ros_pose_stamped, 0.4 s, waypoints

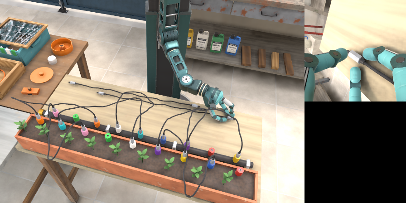R 410 266 24, 38 66 -65, -33 -56 -76, 29, tips 0 -23 153, 20 11 153, -20 11 153. Base. Camera 1106 -78 982, -63 0 -78, 0 100 0
pose: {position: {x: 0.4096, y: 0.2664, z: 0.0237}, orientation: {x: -0.878, y: 0.236, z: -0.109, w: 0.403}}
gripper: {position: 0.0291}
thumb: {thumb_x: 0.0000, thumb_y: -0.0228, thumb_z: 0.1527}
index: {index_x: 0.0198, index_y: 0.0114, index_z: 0.1525}
middle: {middle_x: -0.0199, middle_y: 0.0115, middle_z: 0.1526}
base: {forward: 0.0000, left: 0.0000, turn_left: 0.000}

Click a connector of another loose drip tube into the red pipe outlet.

pose: {position: {x: 0.4120, y: 0.2705, z: 0.0191}, orientation: {x: -0.878, y: 0.236, z: -0.109, w: 0.403}}
gripper: {position: 0.0160}
thumb: {thumb_x: 0.0000, thumb_y: -0.0158, thumb_z: 0.1497}
index: {index_x: 0.0123, index_y: 0.0071, index_z: 0.1493}
middle: {middle_x: -0.0122, middle_y: 0.0071, middle_z: 0.1493}
